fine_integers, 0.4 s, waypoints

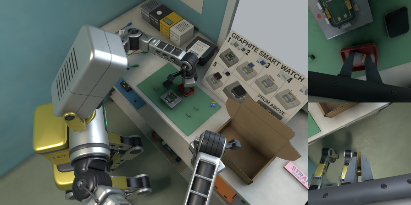R 398 -222 230, 1 0 -100, 31 -95 0, 8. L 480 214 25, 0 1 -100, 10 100 1, 25. Base. Camera 236 -402 1017, 6 50 -86, 98 -21 -5
39762,-22244,23020,-30996,-4964,-170,845,48039,21377,2505,-1530,-31348,-81,2527,0,0,0

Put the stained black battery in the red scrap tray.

39760,-22246,23026,-30995,-4964,-169,4,48039,21383,2505,-1525,-31355,-11,4027,0,5,4
